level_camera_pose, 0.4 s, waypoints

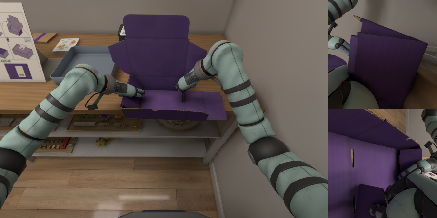R 75 393 406, -3 84 55, -93 18 -33, 0, tips 19 34 103, 17 44 105, 4 36 103. L -124 423 397, 6 84 54, -100 4 5, 43, tips 13 -16 104, 17 -73 105, 3 -72 105. Base. Head 0 40. Camera 1285, 0 79 61, 100 0 0
R519598351497584555407518467000t500500500i500500500m500500500 L469606349506584554400504505043t500500500i500500500m500500500 B500500500 E500500

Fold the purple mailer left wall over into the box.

R519598352497584555407518467000t496532480i498475485m501491494 L469607350506584555400504505021t501484497i500513499m501507499
